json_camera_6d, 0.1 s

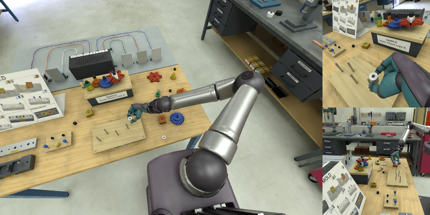R -171 65 810, -55 75 36, -63 -66 42, 8, tips 16 30 124, 15 63 125, 7 45 64, -10 42 57, -21 41 52. Base. Camera 837, 0 -53 -85
{"arm": {"position": [-0.171, 0.065, 0.810], "rotation": [-0.553, -0.003, -0.833, -0.628, -0.656, 0.419], "gripper": 0.008, "thumb": [0.016, 0.030, 0.124], "index": [0.015, 0.063, 0.125], "middle": [0.007, 0.045, 0.064], "ring": [-0.010, 0.042, 0.057], "little": [-0.021, 0.041, 0.052]}, "base": [0.000, 0.000, 0.000]}

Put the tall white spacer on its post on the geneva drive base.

{"arm": {"position": [-0.197, 0.076, 0.809], "rotation": [-0.525, 0.021, -0.851, -0.670, -0.627, 0.398], "gripper": 0.000, "thumb": [0.016, 0.037, 0.123], "index": [0.016, 0.056, 0.124], "middle": [0.007, 0.045, 0.064], "ring": [-0.010, 0.042, 0.057], "little": [-0.021, 0.041, 0.052]}, "base": [0.000, 0.000, 0.000]}
